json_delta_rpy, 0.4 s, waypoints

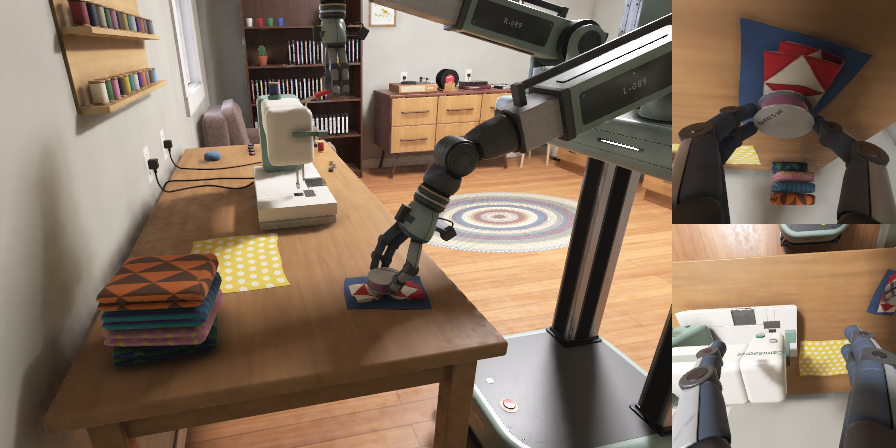R 622 -223 338, 0 0 -100, 0 100 0, 126, tips 0 -75 146, 12 74 147, -12 74 147. L 610 167 38, 48 0 -88, -1 100 0, 58, tips 0 38 145, 12 -37 146, -12 -37 146. Camera 835 818 432, -18 -90 -39, -98 21 -2

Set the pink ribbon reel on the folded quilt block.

{"right": {"position": {"x": 0.1, "y": 0.1, "z": -0.1}}, "left": {"position": {"x": -1.8, "y": 6.8, "z": -12.6}, "grip": 0.35, "thumb": {"thumb_x": 0.0, "thumb_y": -4.0, "thumb_z": -0.5}, "index": {"index_x": 0.0, "index_y": 2.5, "index_z": -0.5}, "middle": {"middle_x": 0.0, "middle_y": 5.5, "middle_z": -0.5}}}
